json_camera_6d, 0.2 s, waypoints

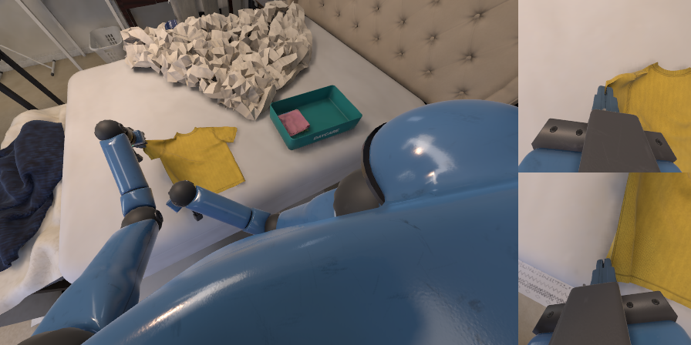R -323 117 709, -43 25 87, 53 -71 47, 2. L -526 -125 774, -22 3 98, 93 -30 21, 3. Base. Camera 735, 0 -48 -88
{"right": {"position": [-0.323, 0.117, 0.709], "rotation": [-0.728, -0.663, -0.176, 0.531, -0.707, 0.468], "gripper": 0.002}, "left": {"position": [-0.526, -0.125, 0.774], "rotation": [-0.296, -0.954, -0.040, 0.930, -0.298, 0.215], "gripper": 0.003}, "base": [0.000, 0.000, 0.000]}

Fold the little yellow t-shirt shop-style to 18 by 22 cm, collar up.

{"right": {"position": [-0.319, 0.113, 0.707], "rotation": [-0.711, -0.682, -0.172, 0.540, -0.687, 0.487], "gripper": 0.000}, "left": {"position": [-0.511, -0.139, 0.765], "rotation": [-0.299, -0.953, -0.052, 0.927, -0.303, 0.223], "gripper": 0.005}, "base": [0.000, 0.000, 0.000]}
